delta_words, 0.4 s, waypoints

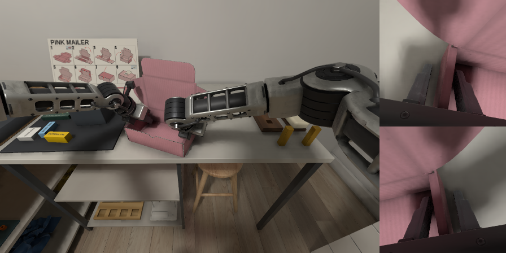R 16 377 420, 23 81 55, 93 -1 -37, 32. L -184 378 498, 21 82 54, 93 0 -37, 32. Base. Head 0 40. Camera 1180, 0 64 77, 100 0 0

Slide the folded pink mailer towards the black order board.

R left 2 up 52 near 4 tipaway 0 L left 1 up 54 near 5 tipaway 0 B500500500
